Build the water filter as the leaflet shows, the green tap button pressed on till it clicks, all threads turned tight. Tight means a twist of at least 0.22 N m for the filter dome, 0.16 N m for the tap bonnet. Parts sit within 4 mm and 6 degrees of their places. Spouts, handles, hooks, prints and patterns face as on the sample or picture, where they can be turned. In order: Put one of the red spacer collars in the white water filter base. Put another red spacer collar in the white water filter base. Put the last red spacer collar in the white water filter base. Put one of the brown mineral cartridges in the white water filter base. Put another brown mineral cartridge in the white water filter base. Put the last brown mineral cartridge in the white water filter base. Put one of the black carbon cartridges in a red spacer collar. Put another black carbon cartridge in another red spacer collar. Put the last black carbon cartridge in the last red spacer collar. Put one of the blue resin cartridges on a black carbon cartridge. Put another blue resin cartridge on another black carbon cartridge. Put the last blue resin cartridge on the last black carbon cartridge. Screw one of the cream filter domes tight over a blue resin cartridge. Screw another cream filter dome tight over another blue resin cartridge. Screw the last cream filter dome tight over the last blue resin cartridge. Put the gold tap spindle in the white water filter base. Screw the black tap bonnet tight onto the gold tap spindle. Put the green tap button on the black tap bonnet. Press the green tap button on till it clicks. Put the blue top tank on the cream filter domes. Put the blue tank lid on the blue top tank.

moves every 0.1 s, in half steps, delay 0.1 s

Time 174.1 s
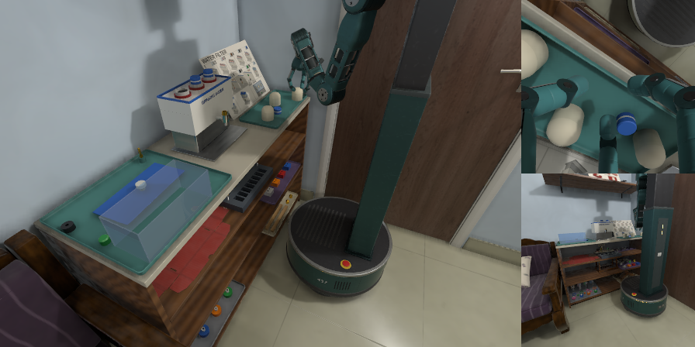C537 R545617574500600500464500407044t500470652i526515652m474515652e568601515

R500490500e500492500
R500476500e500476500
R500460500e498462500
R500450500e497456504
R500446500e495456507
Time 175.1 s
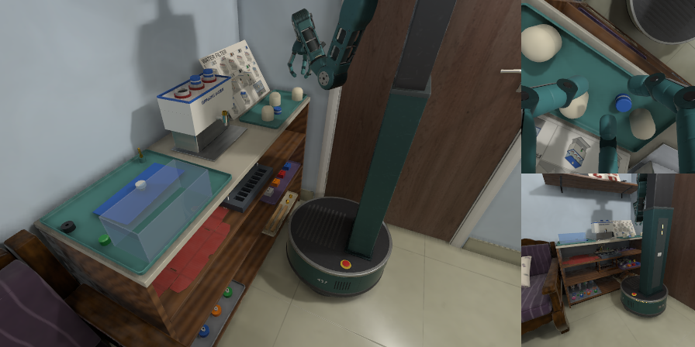C537 R545599574500600500464500407044t500470652i526515652m474515652e567585516

R500474500e505464493
hold
hold
hold
hold
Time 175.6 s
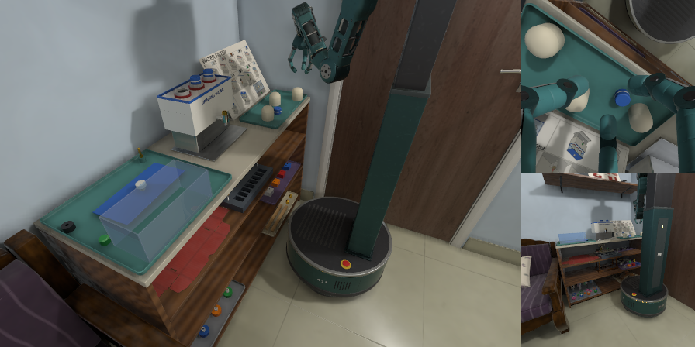C537 R545595574500600500464500407044t500470652i526515652m474515652e568578515

hold
B500500502
B500500508
B500500520
R498500498 B500500533
B500500544
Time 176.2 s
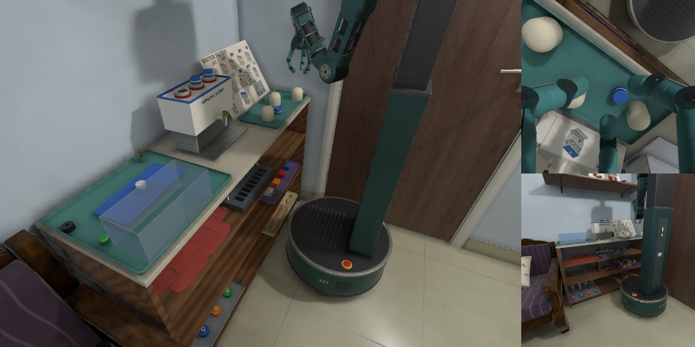C537 R542595573500600500468500405044t500470652i526515652m474515652e567578514

B500500553
B500500562
B500500570
R500500498500498500500 B500500575
B500500579
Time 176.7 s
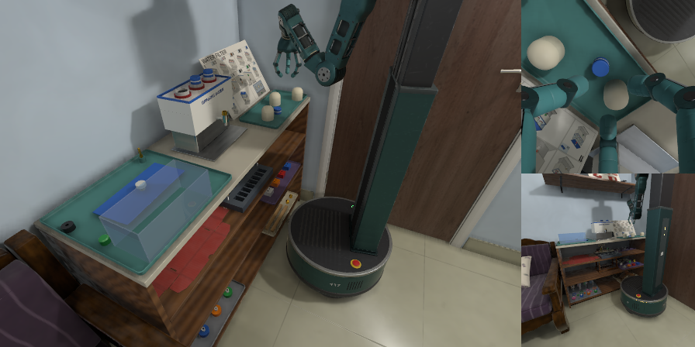C537 R525595559500600500489500401044t500470652i526515652m474515652e563578508

B500500581
B500500581
B500500579
B500500576
B500500571
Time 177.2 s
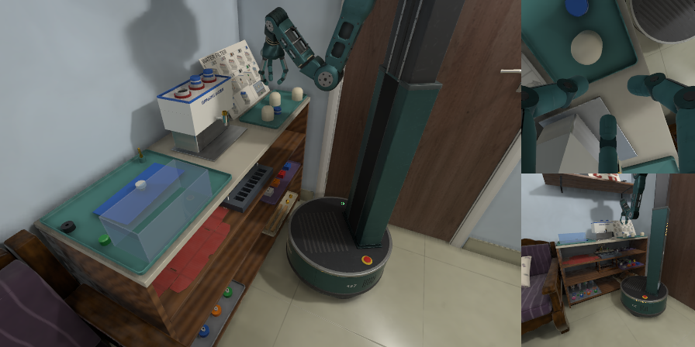C537 R509595535500600500519500402044t500470652i526515652m474515652e559578497

B500500564
B500500556
B500500546
R500498502 B500500535
B500500523
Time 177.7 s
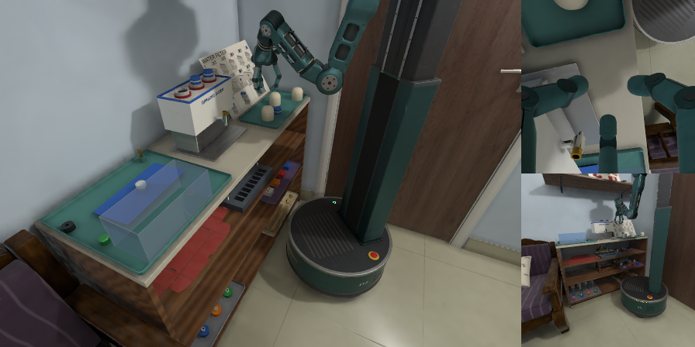C537 R501595515500600500539500408044t500470652i526515652m474515652e559578489

R498500502 B500500512
R500500502500502500500
R500500502
hold
hold
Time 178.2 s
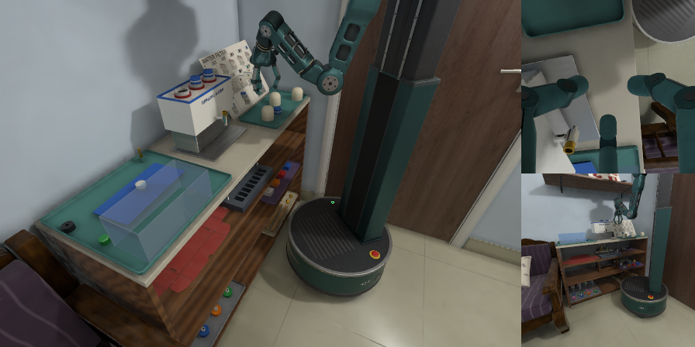C537 R501595513500600500541500409044t500470652i526515652m474515652e559578487

R506506513500506500500
R510514531500512500500
R517526552500522500500
R523534570500528500500
R529538581500532500500
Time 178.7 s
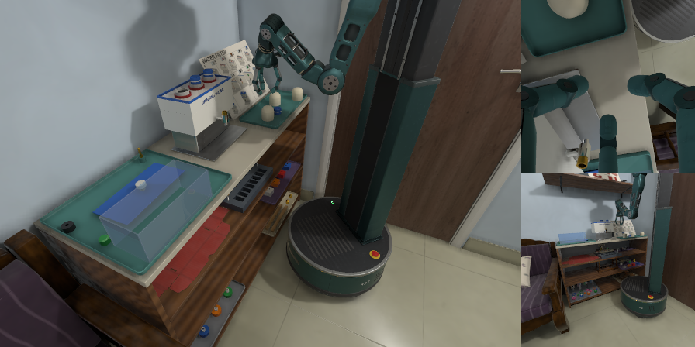C537 R503599521500600500530500405044t500470652i526515652m474515652e560578488

R529538585500534500500
R527540585502536500500
R527540585502536500500
R527542585502536500500
R527542583502536500500
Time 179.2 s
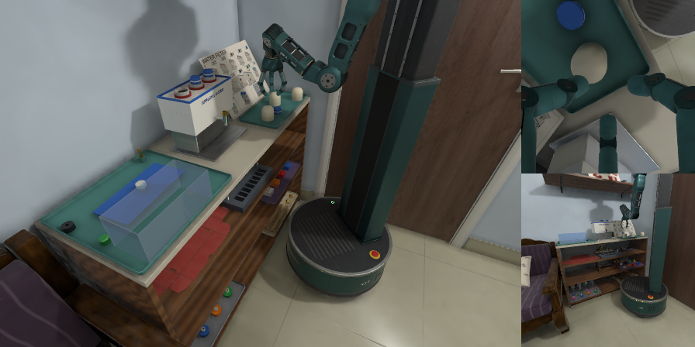C537 R511609543500600499499499400044t500470652i526515652m474515652e562578493

R526540579502534500500
R525538571502530500500
R517536550502520500500
R507530525502510500500
R503518508
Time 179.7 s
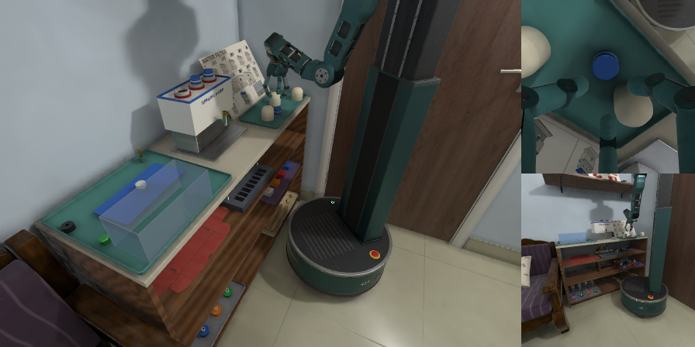C537 R516619560500600500474500403044t500469652i526515652m474515652e559577500

hold
hold
hold
R504518499
R506540501
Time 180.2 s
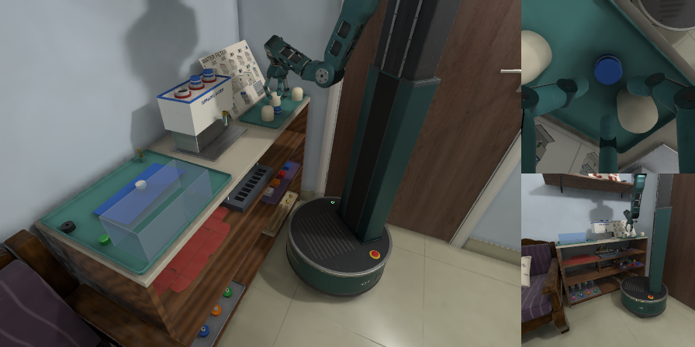C537 R517621561500600500474500404044t500470652i526515652m474515652e560577500

R506556499
R502558500
R502552500
R500538500
R500520500
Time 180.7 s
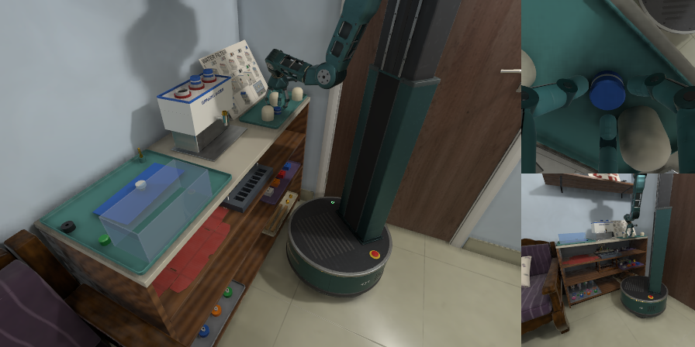C537 R518635561500600500474500404044t500470652i526515652m474515652e561577499

hold
R500500500
hold
Rt500503500i498499500m502499500
Rt500505500i496498500m504498500
hold
Rt500505500i496498500m504498500
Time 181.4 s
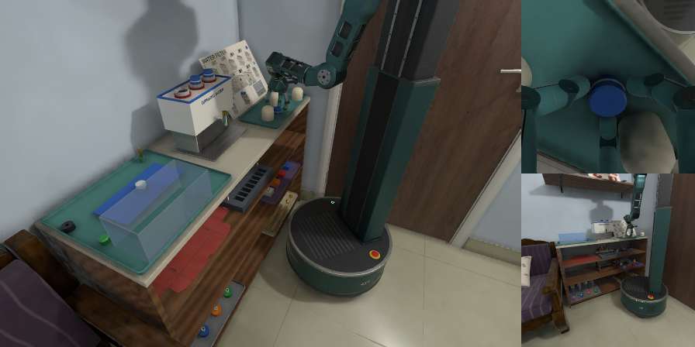C537 R518636561500600500474500404040t500472652i525514652m475514652e561577499

Rt500505500i496498500m504498500
Rt500499500i496498500m501500500
Rt500504498i494497497m506497497
Rt500510496i489493494m512493494
R500498500
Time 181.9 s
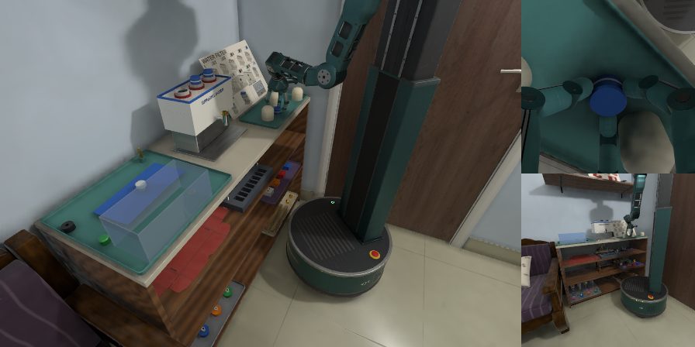C537 R518636561500600500474500404034t500475652i521512652m478513652e561577499

R500482500
R498462498
R491438489500496500500
R481420478500492500500
R465418462502486500500i489494495m512493495
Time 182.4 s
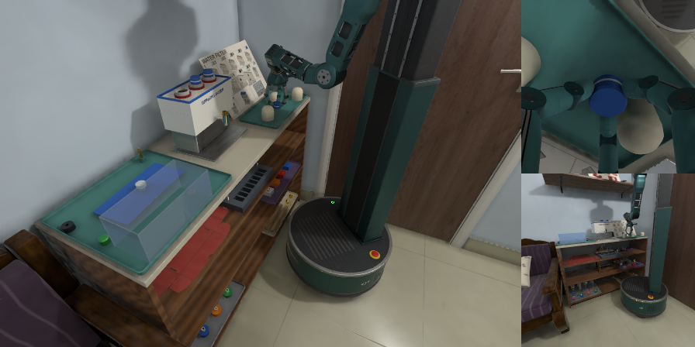C537 R516627560500600501475500403032t500476652i521512652m478513652e561577499

R453424448502482500500t500511495i487493494m513492494
R443432437502480500500t500512495i486492493m515491493
R439438433502480502500t500513495i485491493m516490493
R439442431502480502500
R439442429502480502500
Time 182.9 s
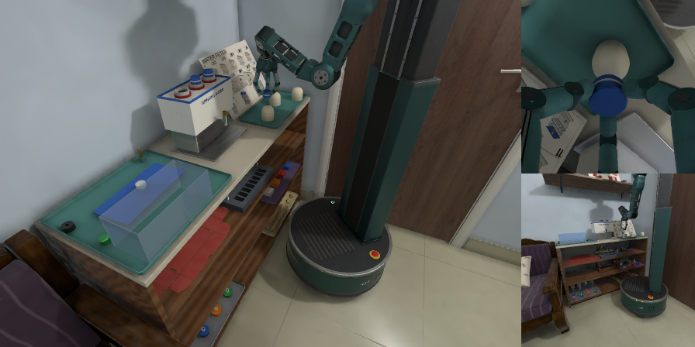C537 R503608545499600503492503400032t500476652i521512652m479512652e556577496

R437444430502478502500
R437446430502478502500t500510496i487493495m513492494
R437446430500478502500t500511495i487492494m514491493
R439444429500478502500
R439444429502480502500
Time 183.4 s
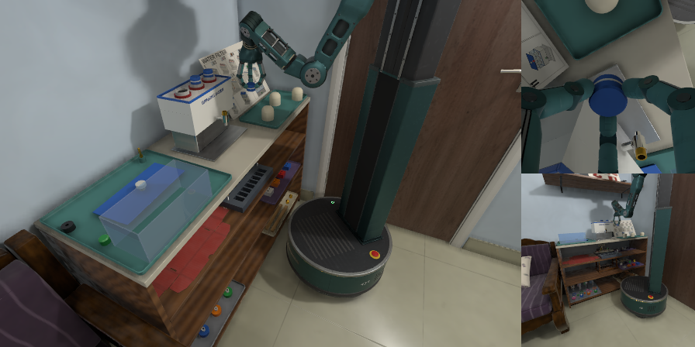C537 R486593526497600505511506401032t500476652i521512652m479512652e545573492

R437446430502480502500
R433448430500482502500
R431452432500484502500
R427456433500486500500
R421460436498490500500
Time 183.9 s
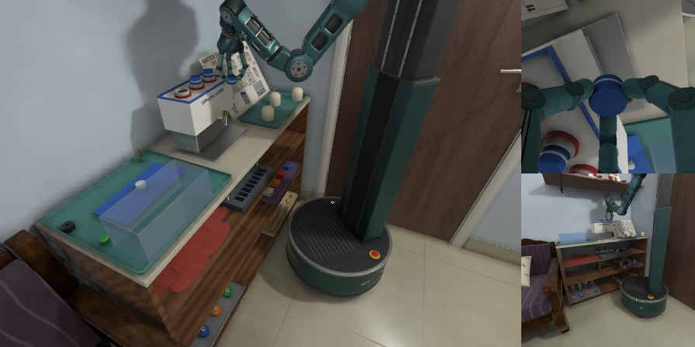C537 R469580508494600507527508404032t500476652i521512652m479512652e530566486

R415466438496494499500
R412474441t500512495i485491493m515490493
R408480445496500497500
R407488449496500497500
R410496457496502497500
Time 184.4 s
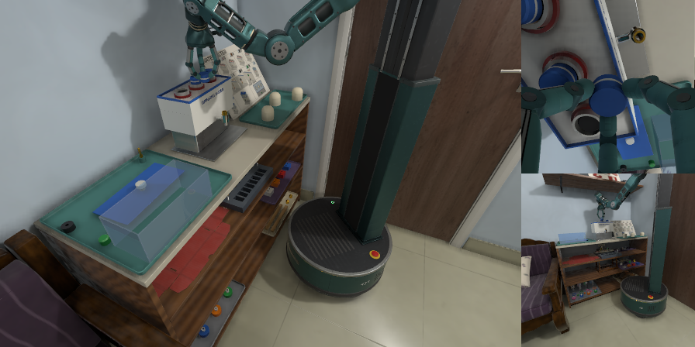C537 R446573492498600504531504405032t500476652i521512652m479512652e512550479

R417504462496504497500
R436510474496504499500
R457518481496502501500
R479516491
R492508497
